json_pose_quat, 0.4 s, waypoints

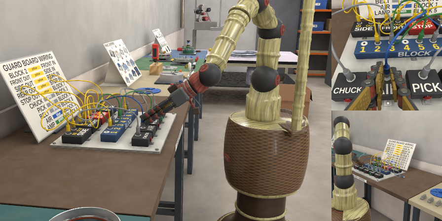R 626 234 940, 75 -29 -60, -36 -93 0, 12. Base. Camera 851 1497 1322, -22 -94 -27, -97 23 1
{"arm": {"position": [0.626, 0.234, 0.940], "rotation": [0.083, 0.879, -0.165, 0.440], "gripper": 0.012}, "base": [0.000, 0.000, 0.000]}

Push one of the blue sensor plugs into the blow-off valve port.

{"arm": {"position": [0.625, 0.234, 0.934], "rotation": [0.084, 0.879, -0.164, 0.439], "gripper": 0.000}}
